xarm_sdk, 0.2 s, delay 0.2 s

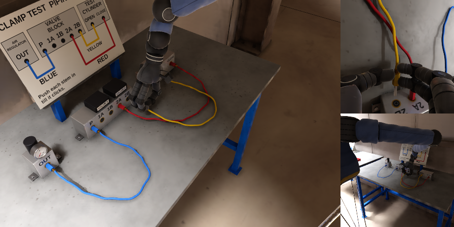R 815 -178 39, 1 41 -91, 4 91 41, 4, tips 0 -16 159, 15 8 161, -15 12 161. Base. Camera 311 398 807, 38 -57 -73, -83 -55 -1
arm.set_servo_cartesian([815.2, -178.1, 39.0, 156.0, -0.5, 177.6])
arm.set_gripper_position(22)
arm.move_thumb(0.0, -16.2, 158.8)
arm.move_index(15.2, 8.5, 161.4)
arm.move_middle(-15.2, 12.1, 160.7)
base.move(0.0, 0.0, 0.0)

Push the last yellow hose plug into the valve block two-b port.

arm.set_servo_cartesian([822.5, -176.2, 39.9, 156.0, 0.1, 177.6])
arm.set_gripper_position(0)
arm.move_thumb(0.0, 0.8, 147.8)
arm.move_index(15.2, -7.6, 151.4)
arm.move_middle(-15.2, -1.9, 152.7)
